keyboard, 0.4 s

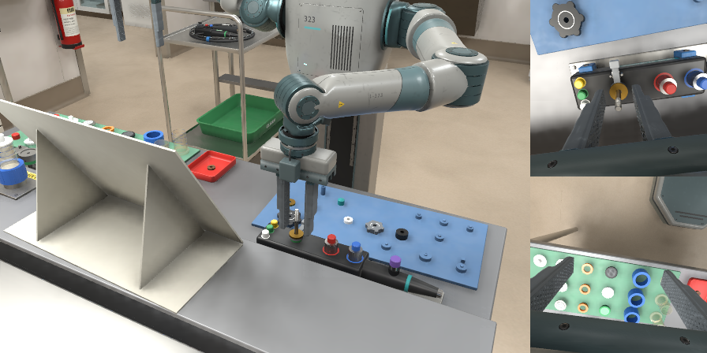R -364 389 1414, 0 100 0, 89 0 -45, 128. L 54 571 763, 0 100 0, 88 0 -47, 40. Base. Camera 1520, -1 52 86, 100 1 0

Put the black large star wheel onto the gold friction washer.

L> a2 r61 w22 z32
